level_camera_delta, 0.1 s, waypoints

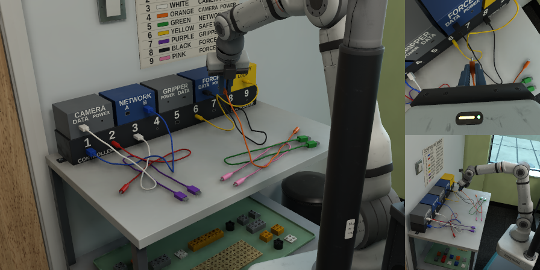R 56 420 1238, -6 90 43, 99 -1 15, 11. Camera 574, -1 42 91, 100 2 0

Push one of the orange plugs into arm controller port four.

R446507483500473501489
